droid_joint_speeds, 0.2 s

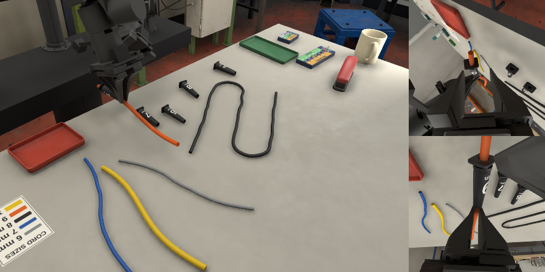R joints 26 14 99 43 99 34, 419 -132 83, 42 2 -91, 15 98 9, 8. L joints 50 11 132 -28 88 55, 335 -89 80, 55 -71 -43, 22 63 -75, 43. Camera 914 -521 497, -43 63 -64, 79 61 6

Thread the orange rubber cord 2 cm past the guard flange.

[-0.21, 0.61, -0.74, 0.00, -0.15, -0.54, 1.00, -0.11, -0.09, -0.43, 1.18, 0.03, -0.26, 0.43]
